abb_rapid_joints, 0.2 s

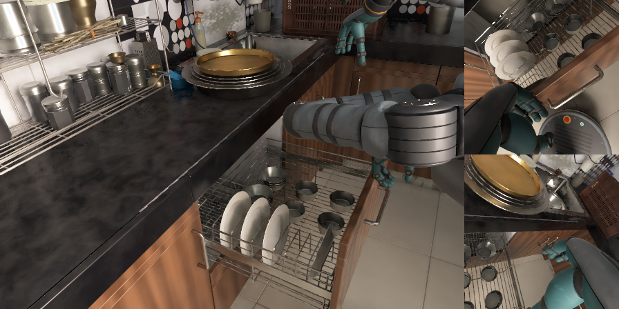R joints 111 10 -85 75 -106 88 -115, 529 22 1025, 0 0 -100, 100 0 0, 96, tips 15 -12 123, 21 106 124, 4 106 125, -13 107 122, -28 104 102. L joints 71 20 -86 130 69 -109 152, 269 9 788, -31 -31 -90, -63 -64 44, 24, tips 15 -27 124, 21 -66 125, 4 -66 126, -12 -67 122, -28 -69 110. Torso joints 618. Camera -300 543 1318, 82 -17 -54, -24 -97 -6
T_ROB_R: MoveAbsJ [111.2,10.4,-84.9,75.5,-105.7,88.2,-115.4], vmax, fine, tool0;
T_ROB_R: g_MoveTo 96.0;
T_ROB_R: Set_thumb [14.9,-12.0,123.1];
T_ROB_R: Set_index [21.1,105.6,124.2];
T_ROB_R: Set_middle [3.9,106.3,125.3];
T_ROB_R: Set_ring [-12.6,106.7,121.6];
T_ROB_R: Set_little [-28.2,104.3,102.2];
T_ROB_L: MoveAbsJ [71.5,20.0,-86.4,129.7,69.2,-108.8,151.8], vmax, fine, tool0;
T_ROB_L: g_MoveTo 23.7;
T_ROB_L: Set_thumb [15.0,-27.4,124.5];
T_ROB_L: Set_index [20.5,-66.0,125.5];
T_ROB_L: Set_middle [4.3,-66.3,125.6];
T_ROB_L: Set_ring [-12.1,-66.6,121.8];
T_ROB_L: Set_little [-27.9,-68.7,109.6];
Set_torso [617.5];

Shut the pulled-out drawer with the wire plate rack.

T_ROB_R: MoveAbsJ [111.1,10.4,-84.9,75.5,-105.7,88.2,-115.4], vmax, fine, tool0;
T_ROB_L: MoveAbsJ [67.4,14.0,-91.0,124.0,63.3,-106.0,153.0], vmax, fine, tool0;
T_ROB_L: g_MoveTo 23.8;
T_ROB_L: Set_thumb [15.0,-26.9,123.9];
T_ROB_L: Set_middle [4.3,-66.2,125.6];
T_ROB_L: Set_ring [-12.1,-67.0,121.9];
T_ROB_L: Set_little [-27.7,-69.0,109.6];
